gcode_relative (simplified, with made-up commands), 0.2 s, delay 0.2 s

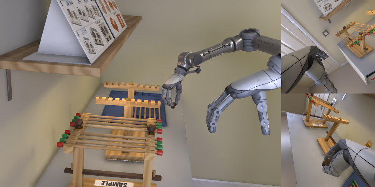R 624 -420 207, -10 4 -99, 78 62 -5, 21, tips 15 30 134, 25 65 136, 7 68 135, -11 61 132. L 519 430 461, 0 0 -100, -100 0 0, 104, tips 9 10 133, 25 -112 135, 6 -113 135, -11 -113 131. Base. Camera 716 1145 755, 4 -95 -31, -100 -7 6

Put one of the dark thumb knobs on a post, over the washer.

T1 G91 G1 X28.0 Y32.3 Z23.1 A1.0 B-1.3 C4.8 S5.7
